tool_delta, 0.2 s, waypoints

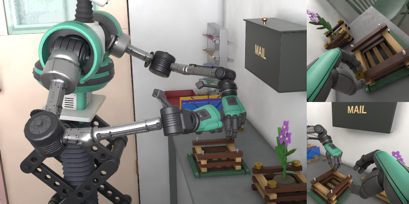R 137 429 1128, 12 71 70, 86 -43 28, 32, tips 15 23 125, 24 71 126, 6 70 125, -10 40 66, -22 39 59. L 248 552 1367, 0 100 0, -11 0 99, 18, tips 15 -30 124, 24 -63 125, 6 -63 125, -10 -42 57, -22 -41 51. Base. Camera 641, -1 29 96, 100 4 0

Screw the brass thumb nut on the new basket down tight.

R500500500500500500501t500500500i500500500m500500500r500500499l500500500 L500500500500500512486t500500500r500500500l501500500 B500500500
